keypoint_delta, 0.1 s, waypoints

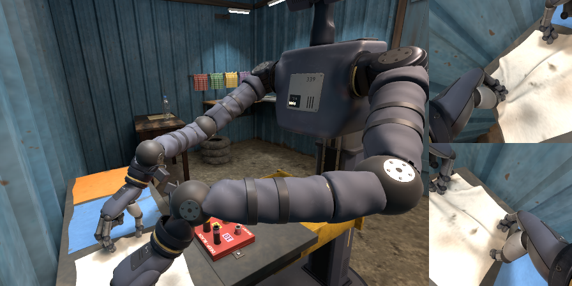R -245 385 475, 3 100 -4, -78 0 -63, 50, tips 15 14 125, 24 79 126, 6 79 125, -10 40 66, -21 39 59. L -153 393 312, -2 100 5, 94 0 35, 0, tips 14 -45 124, 25 -52 126, 5 -55 123, -10 -43 56, -22 -42 51. Base. Camera 1207, -2 29 96, 100 5 0

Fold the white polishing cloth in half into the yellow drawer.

R501501500496500497504500502t500500500i500499500m500500500r500500500l500500500 L501502499500501499500501499t506468481i494520491m500512494r500501500l501501501 B501500500
